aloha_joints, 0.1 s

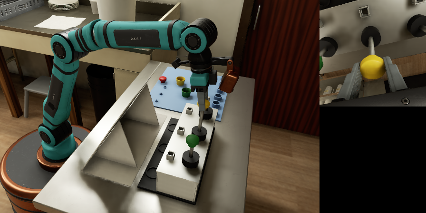R joints 13 19 60 2 91 -12, 849 -167 260, 18 0 -98, 1 100 0, 37. Base. Camera 914 -887 748, -23 78 -58, 95 31 3
[0.218, 0.324, 1.043, 0.036, 1.588, -0.201, 0.34, 0.000, 0.000, 0.000]

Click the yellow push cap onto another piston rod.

[0.218, 0.311, 1.103, 0.036, 1.542, -0.203, 0.25, 0.000, 0.000, 0.000]
